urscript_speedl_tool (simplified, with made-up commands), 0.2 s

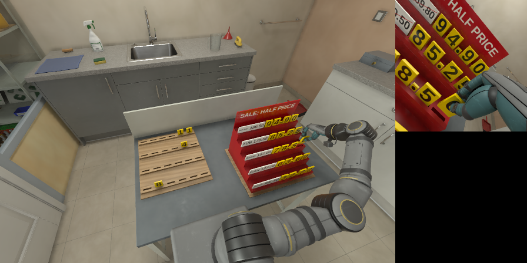R 514 563 505, -4 99 15, -29 -15 95, 3, tips 13 31 104, 18 46 105, 3 46 105. Base. Head -17 46. Camera 735, 0 72 70, 100 0 0

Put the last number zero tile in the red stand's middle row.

speedl(in_tool([-0.002, -0.003, 0.054, 0.14, -0.14, 0.01]), a=5)
rq_move(255)
set_thumb([0.000, 0.000, 0.000])
set_index([0.000, 0.000, 0.000])
set_middle([0.000, 0.000, 0.000])
set_base([0.000, 0.000, 0.00])
set_head([0.00, 0.00])
